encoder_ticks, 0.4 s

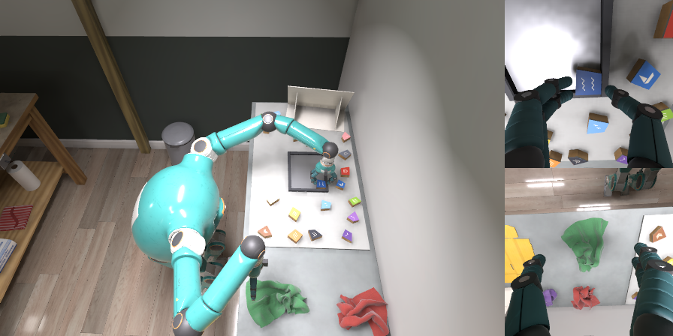R joints 156 106 -88 118 126 -115 -39, 333 -341 260, 0 0 -100, 0 100 0, 126, tips 0 -75 146, 12 74 147, -12 74 147. L joints 129 52 -106 62 -63 81 26, 643 199 62, 0 0 -100, 99 -11 0, 47, tips 0 33 145, 12 -32 146, -12 -32 146. Torso joints 389. Base. Camera 368 -735 1412, -4 60 -80, 100 4 -2
3817,3253,1046,3387,3487,739,1601,126,0,-75,146,12,74,147,-12,74,147,3519,2637,846,2754,1334,2966,2341,47,0,33,145,12,-32,146,-12,-32,146,389,0,0,2048

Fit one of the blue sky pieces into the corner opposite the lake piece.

3817,3253,1046,3387,3486,740,1601,126,0,-75,146,12,74,147,-12,74,147,3540,2507,875,2635,1345,3021,2333,55,0,37,145,12,-36,146,-12,-36,146,389,0,0,2048
